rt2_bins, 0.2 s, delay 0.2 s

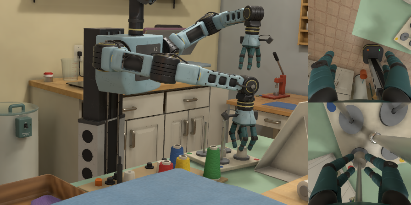R 562 -75 66, 0 0 -100, -79 62 -1, 23, tips 19 -20 131, 19 19 131, -19 19 131, -19 -19 131. L 449 300 315, 0 0 -100, 0 -100 0, 112, tips 19 66 131, 19 -66 131, -19 -66 131, -19 66 131. Base. Camera 1075 -1655 524, -48 86 -19, 87 49 3

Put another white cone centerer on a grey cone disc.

0 128 127 138 128 128 128 197 128 128 128 128 128 128 128 128 128 128 128 128 128 128 128 128 128 128 0 128 128 128 128 128 128 128 128 128 128 128 128 128 128 128
